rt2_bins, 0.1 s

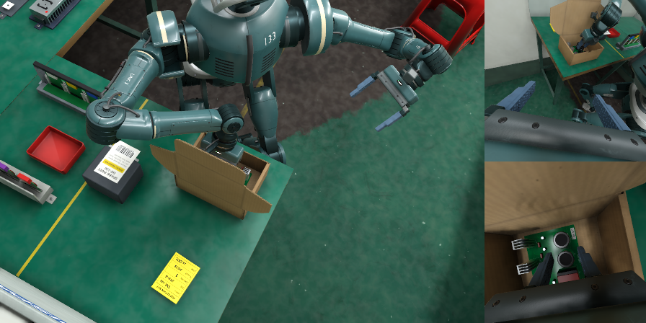R 375 -145 47, 28 -23 -93, -65 -76 -1, 46. L 355 279 215, 19 -77 -61, -97 -24 1, 110. Base. Camera 857 -273 1173, -40 17 -90, 25 96 7

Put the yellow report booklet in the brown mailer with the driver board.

0 123 126 145 127 128 127 137 128 128 128 128 128 128 0 128 128 128
